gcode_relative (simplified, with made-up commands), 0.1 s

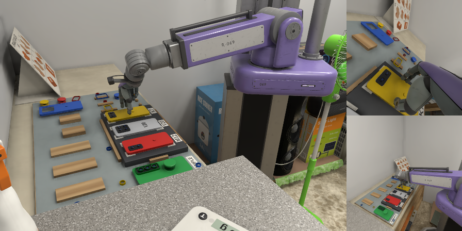R 138 -523 65, 1 0 -100, -86 -51 0, 48, tips 15 16 122, 24 79 123, 6 80 123, -9 31 78, -18 33 70. Base. Camera 1094 -257 526, -89 -8 -45, -9 100 0

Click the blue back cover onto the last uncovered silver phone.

G91 G1 X-3.5 Y-17.9 Z1.1 A0.0 B0.0 C0.0 S65.2
M100 (thumb) 0.1 -3.4 -0.1
M100 (index) 0.0 3.5 0.0
M100 (middle) -0.2 2.6 -0.1
